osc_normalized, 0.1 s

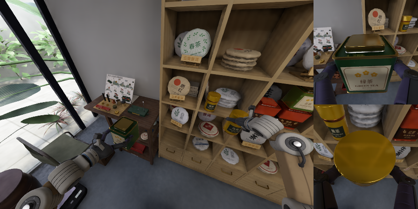R 522 -470 1181, 71 -29 -64, -38 -93 0, 76, tips 0 -49 146, 0 44 147. L 422 174 1204, 87 -42 -26, -44 -90 0, 96, tips 0 57 147, 0 -56 147. Base. Head 0 38. Camera 102 -1 1636, 79 0 -62, 0 -100 0

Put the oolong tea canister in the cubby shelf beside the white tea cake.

[-0.003, 0.000, 0.001, 0.000, 0.000, 0.000, 0.03, 0.000, 0.000, 0.000, 0.000, 0.000, 0.000, -0.004, 0.000, 0.001, 0.000, 0.000, 0.000, -0.29, 0.000, 0.000, 0.000, 0.000, 0.000, 0.000, 0.052, -0.003, -0.003, 0.000, 0.000]
